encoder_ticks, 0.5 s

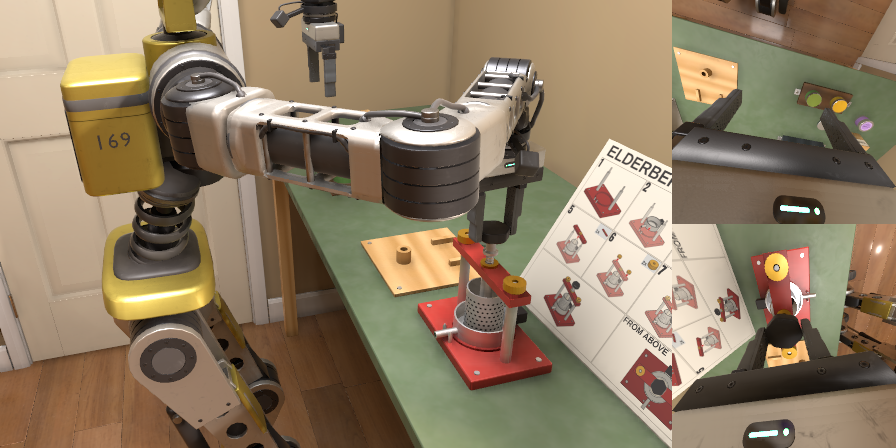R joints 94 57 -92 108 93 -91 -44, 425 -253 999, 0 0 -100, -100 -7 0, 46. L joints -21 122 37 129 121 -80 52, 314 254 1095, 0 0 -100, 0 100 0, 110. Torso joints 437. Base. Camera 6 -936 1417, 24 85 -46, 96 -28 -3
3122,2700,999,3274,3102,1014,1552,46,1810,3437,2464,3514,3419,1134,2641,110,437,0,0,2048

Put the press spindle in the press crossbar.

3131,2697,980,3271,3106,1026,2243,36,1808,3437,2463,3513,3418,1135,2641,110,437,0,0,2048
